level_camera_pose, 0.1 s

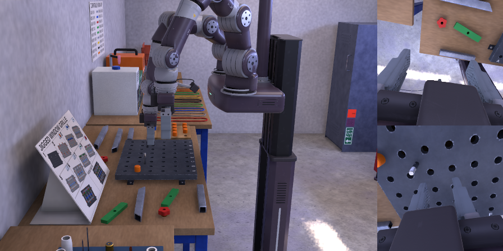R -149 571 1653, -1 100 -1, -4 1 100, 40. L -64 391 1236, 0 100 0, -4 0 100, 94. Base. Camera 692, 0 29 96, 100 -2 0
R463643663499600499496501600040 L484598559500600500496500600094 B500500500

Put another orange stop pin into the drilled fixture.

R468643677500600500496500600040
